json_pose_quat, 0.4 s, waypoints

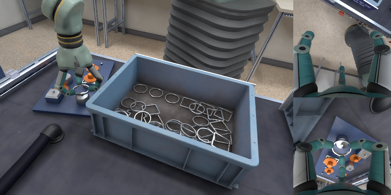R 115 -708 65, 2 0 -100, -63 -77 -1, 44, tips 0 -31 133, 25 14 133, -26 14 133. L 481 108 378, 0 0 -100, 0 -100 0, 142, tips 0 82 147, 71 -41 147, -71 -41 147. Base. Camera 596 -815 443, -60 46 -65, 55 83 7
{"right": {"position": [0.115, -0.708, 0.065], "rotation": [0.002, -0.942, 0.335, -0.012], "gripper": 0.044, "thumb": [0.000, -0.031, 0.133], "index": [0.025, 0.014, 0.133], "middle": [-0.026, 0.014, 0.133]}, "left": {"position": [0.481, 0.108, 0.378], "rotation": [0.000, -1.000, -0.001, 0.001], "gripper": 0.142, "thumb": [0.000, 0.082, 0.147], "index": [0.071, -0.041, 0.147], "middle": [-0.071, -0.041, 0.147]}, "base": [0.000, 0.000, 0.000]}

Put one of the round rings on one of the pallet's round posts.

{"right": {"position": [0.115, -0.709, 0.042], "rotation": [0.001, -0.942, 0.335, -0.012], "gripper": 0.029, "thumb": [0.000, -0.015, 0.124], "index": [0.007, 0.003, 0.121], "middle": [-0.009, 0.001, 0.122]}, "left": {"position": [0.481, 0.108, 0.377]}}
